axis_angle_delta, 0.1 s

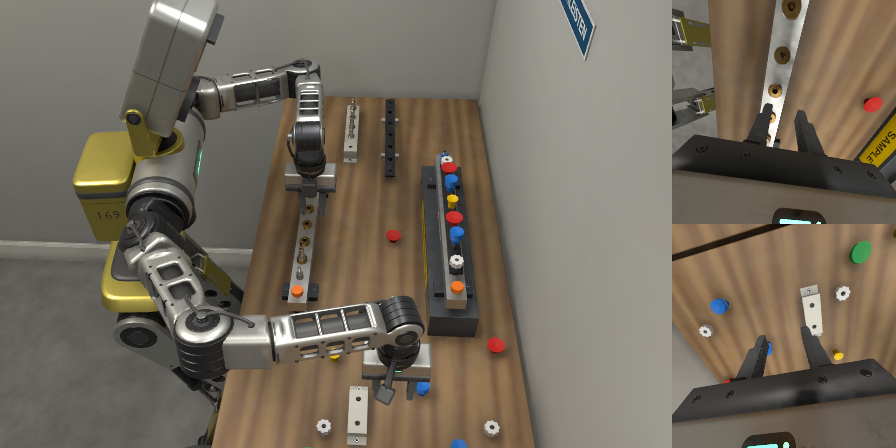R 469 -458 132, 0 1 -100, -99 11 0, 46. L 341 30 114, 0 0 -100, 99 -12 0, 32. Base. Camera 354 -1013 1113, 3 70 -71, 100 -5 -2

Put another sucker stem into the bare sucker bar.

right position: 0.0 0.0 0.0
left position: 1.7 5.5 -0.3; rotation: 0.86 0.43 0.25 0.3
